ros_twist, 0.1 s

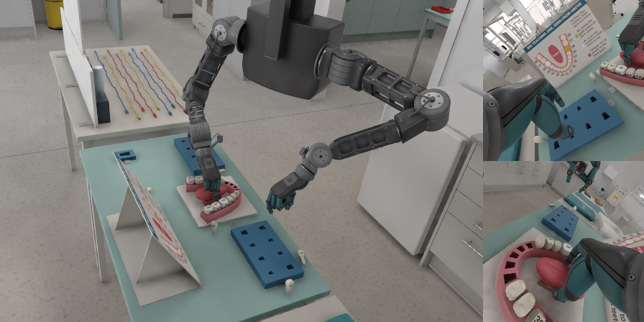R 370 -33 58, 1 0 -100, 49 87 1, 33, tips 15 13 124, 15 78 125, 6 45 63, -11 43 56. L 413 272 172, 0 1 -100, -87 49 0, 28, tips 15 -17 124, 15 -77 125, 6 -43 74, -10 -40 66. Base. Camera 1443 750 1082, -71 -44 -55, -58 81 9

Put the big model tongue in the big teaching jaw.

right_twist: {linear: {x: 0.001, y: 0.000, z: -0.023}, angular: {x: -0.04, y: -0.01, z: 0.04}}
right_gripper: {position: 0.018}
right_thumb: {thumb_x: 0.000, thumb_y: 0.000, thumb_z: 0.000}
right_index: {index_x: 0.000, index_y: 0.000, index_z: 0.000}
right_middle: {middle_x: 0.000, middle_y: 0.000, middle_z: 0.000}
right_ring: {ring_x: 0.000, ring_y: 0.000, ring_z: 0.000}
left_twist: {linear: {x: 0.000, y: 0.000, z: 0.000}, angular: {x: 0.00, y: 0.00, z: 0.00}}
left_gripper: {position: 0.028}
left_thumb: {thumb_x: 0.000, thumb_y: 0.000, thumb_z: 0.000}
left_index: {index_x: 0.000, index_y: 0.000, index_z: 0.000}
left_middle: {middle_x: 0.000, middle_y: 0.000, middle_z: 0.000}
left_ring: {ring_x: 0.000, ring_y: 0.000, ring_z: 0.000}
cmd_vel: {linear: {x: 0.000, y: 0.000}, angular: {z: 0.00}}
